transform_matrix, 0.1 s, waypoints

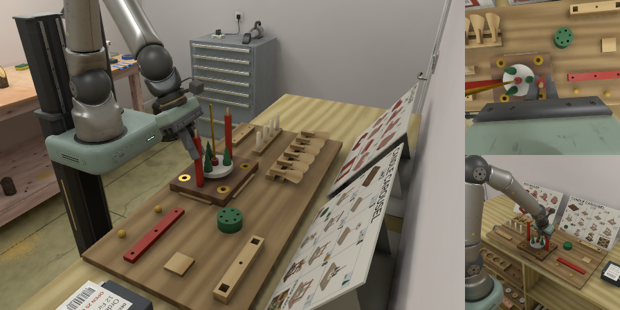R 477 -91 990, 41 3 -91, 1 -100 -3, 13. Base. Camera 903 -687 1381, -42 77 -48, 88 48 -1
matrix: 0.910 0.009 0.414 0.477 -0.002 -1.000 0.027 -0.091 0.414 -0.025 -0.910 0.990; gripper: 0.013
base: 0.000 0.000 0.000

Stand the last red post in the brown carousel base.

matrix: 0.916 0.009 0.402 0.477 -0.001 -1.000 0.026 -0.090 0.402 -0.024 -0.915 0.977; gripper: 0.000
